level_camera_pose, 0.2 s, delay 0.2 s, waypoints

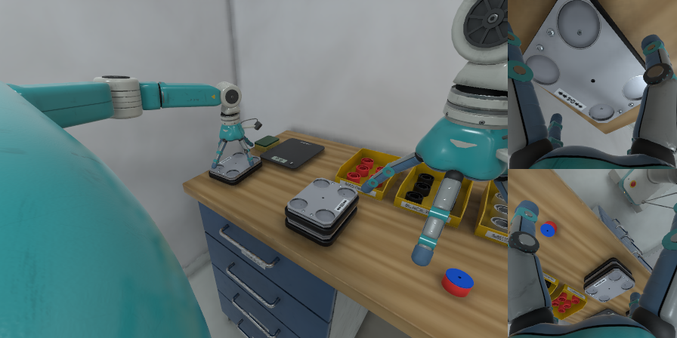R 218 218 237, 0 100 0, -74 0 68, 126, tips 0 -77 121, 97 0 108, 0 88 114, -99 0 106. L -90 379 749, 0 100 0, 79 0 -61, 126, tips 0 73 123, 95 0 110, 0 -73 123, -96 0 108. Camera 438, -3 50 87, 100 6 0
R554554309500600500426500568126t500500500i500500500m500500500r500500500 L478595437500600500579500439126t500500500i500500500m500500500r500500500

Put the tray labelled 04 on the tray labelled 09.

R554555309500600500427500568126t500501500i501500500r499500499 L478598437t500502500i502500498m500501500r500500501
